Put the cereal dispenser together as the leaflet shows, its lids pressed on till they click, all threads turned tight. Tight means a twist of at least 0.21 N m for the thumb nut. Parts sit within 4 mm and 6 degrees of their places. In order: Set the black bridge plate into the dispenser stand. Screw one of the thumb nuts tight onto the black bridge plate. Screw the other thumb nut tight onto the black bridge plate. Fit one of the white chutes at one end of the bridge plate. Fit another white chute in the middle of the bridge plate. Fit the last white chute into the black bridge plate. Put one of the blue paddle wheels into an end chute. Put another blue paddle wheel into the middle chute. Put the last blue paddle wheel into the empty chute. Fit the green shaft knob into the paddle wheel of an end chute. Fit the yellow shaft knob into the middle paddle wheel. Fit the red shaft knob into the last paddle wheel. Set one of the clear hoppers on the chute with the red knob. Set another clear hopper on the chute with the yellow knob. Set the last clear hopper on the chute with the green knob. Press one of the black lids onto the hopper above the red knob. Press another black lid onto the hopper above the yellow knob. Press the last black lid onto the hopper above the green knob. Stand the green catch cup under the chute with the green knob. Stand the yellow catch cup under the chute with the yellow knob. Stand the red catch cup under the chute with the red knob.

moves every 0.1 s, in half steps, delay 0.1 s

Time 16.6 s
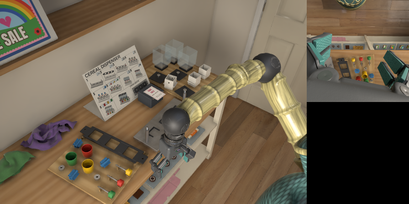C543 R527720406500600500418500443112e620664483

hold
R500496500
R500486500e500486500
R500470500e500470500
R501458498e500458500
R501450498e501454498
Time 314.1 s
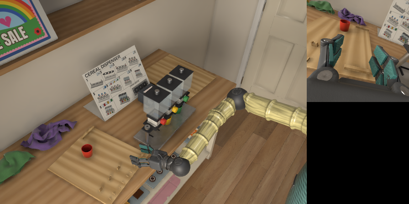C543 R493784465416527548550501587072e620744526

R390494499500494500500
R390496508
R391498520498494499500
R393498529
R397498540500494500500
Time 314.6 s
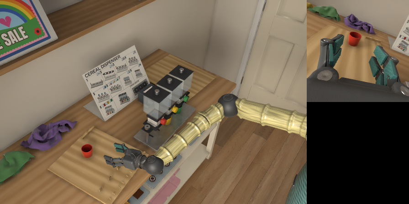C543 R463783465415528544546501589072e606742512

R403498543
R421500540500496500500
R444500534500496500500
R471500524
hold
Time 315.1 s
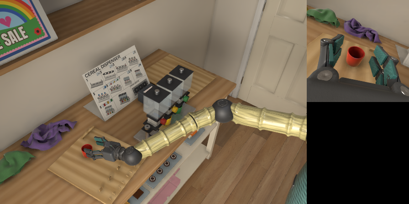C543 R439783475413528541543500590072e596739500

hold
hold
hold
hold
R486512507
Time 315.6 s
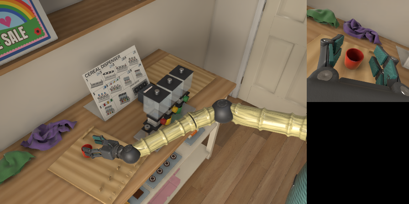C543 R438783476413528541543500590072e596739499

R474526512
R475538510
R484544506
R494540504
R500534500
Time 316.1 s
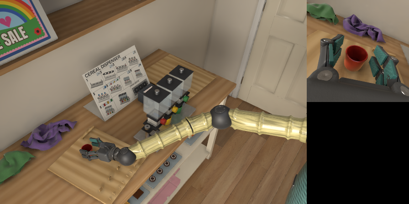C543 R433791479413528541543500590072e594743493

R501518498
R501506498
hold
R502500501500500500460
R500500500500500500460
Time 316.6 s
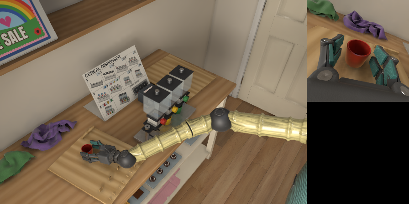C543 R433795478413528541543500590072e593746491

R500500500500500500460
R500498500500500500490
R500498500500500500490
R500498500500500500490
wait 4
R507472499
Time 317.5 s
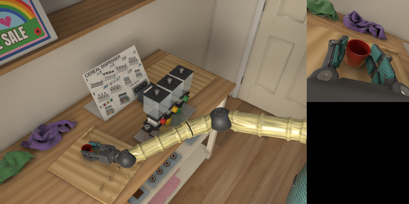C543 R433795479413528541543500590054e593746491

R518446495e512480535
R547440493500502500500e526478558
R578452490500504500500
R595464490500504500500
R599474491500506500500
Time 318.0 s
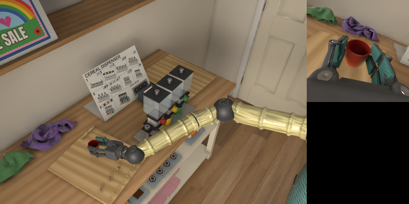C543 R446783477414528542544500590054e599741503

R601484492
R603488493502506501500
R603492497
R604496500500506500500
R605498503
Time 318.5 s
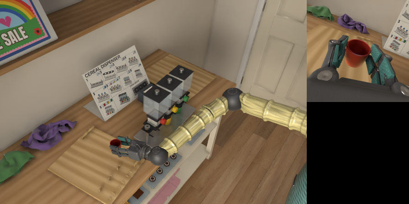C543 R474779475415527546548500588054e613739521

R604500505500506500500
R603502506500506500500e558512547
R601506510500506500500
R603508515
R603510520500506500500
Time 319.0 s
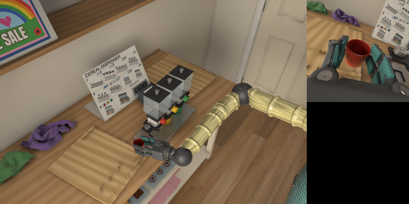C543 R502779476417528549551501586054e628741534

R601512525500506500500
R597514528500506500500
R596518536500506500500
R591522545
R583526554502504501500
